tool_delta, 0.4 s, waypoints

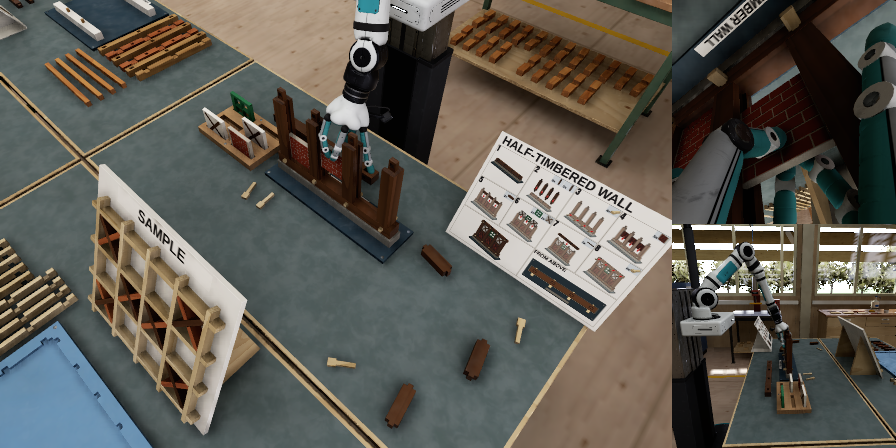R -10 808 812, -30 92 -27, -62 -40 -67, 11, tips 0 -11 145, 96 -31 143, 8 13 147, -7 12 148, -96 -32 143. Base. Camera 1007, -1 81 59, 100 1 0

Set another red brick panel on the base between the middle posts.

R502487534495500500489t500509495i504499497m497488494r503487493l496499497 B500500500
